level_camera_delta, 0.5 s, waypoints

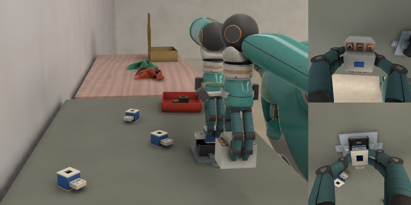R 146 312 915, -1 100 -3, 6 -3 -100, 29, tips 0 -23 145, 12 23 146, -12 23 146. L 165 289 721, 1 100 -2, -7 2 100, 47, tips 0 32 145, 12 -32 146, -12 -32 146. Base. Camera 1237, 0 26 97, 100 1 0

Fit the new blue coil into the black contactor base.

R500518500500500500485t500520492i500483495m500483495 L500500500500500500485t500469489i500526492m500526493 B500500500
